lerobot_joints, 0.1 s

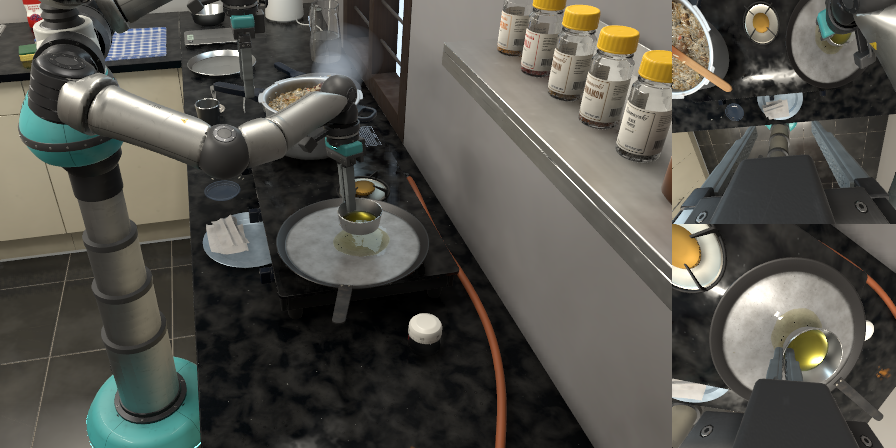R joints 70 32 -69 75 -118 99 -160, 508 -201 1084, 6 -16 -99, 31 -94 17, 4. L joints 110 9 -81 93 -69 101 -93, 334 -62 1306, 0 0 -100, 0 -100 0, 80. Torso joints 428. Camera 256 -1272 1807, 17 80 -57, 98 -21 -1
{"right_j1.pos": 70.4, "right_j2.pos": 32.4, "right_j3.pos": -68.7, "right_j4.pos": 75.2, "right_j5.pos": -118.0, "right_j6.pos": 98.5, "right_j7.pos": -160.5, "right_grip.pos": 5, "left_j1.pos": 110.0, "left_j2.pos": 9.3, "left_j3.pos": -81.0, "left_j4.pos": 92.6, "left_j5.pos": -69.3, "left_j6.pos": 100.7, "left_j7.pos": -93.1, "left_grip.pos": 100, "t1.pos": 427.9}

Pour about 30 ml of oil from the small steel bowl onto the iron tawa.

{"right_j1.pos": 70.3, "right_j2.pos": 34.8, "right_j3.pos": -68.2, "right_j4.pos": 78.6, "right_j5.pos": -117.2, "right_j6.pos": 99.6, "right_j7.pos": -159.7, "right_grip.pos": 0, "left_j1.pos": 110.0, "left_j2.pos": 9.2, "left_j3.pos": -81.0, "left_j4.pos": 92.6, "left_j5.pos": -69.3, "left_j6.pos": 100.7, "left_j7.pos": -93.1, "left_grip.pos": 100, "t1.pos": 427.9}
